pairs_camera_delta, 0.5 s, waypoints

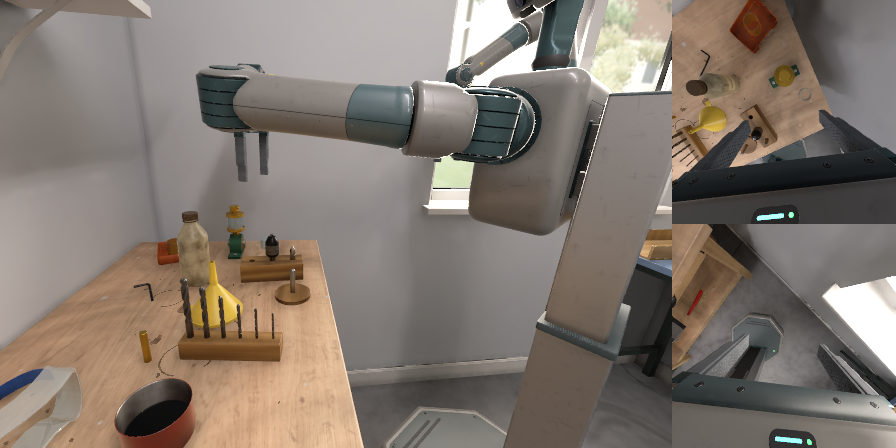R 392 -232 1052, -4 95 30, 74 -18 65, 128. L -243 -150 896, -4 95 31, 20 -29 94, 128. Base. Camera 407, 4 -95 -30

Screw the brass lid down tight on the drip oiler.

done
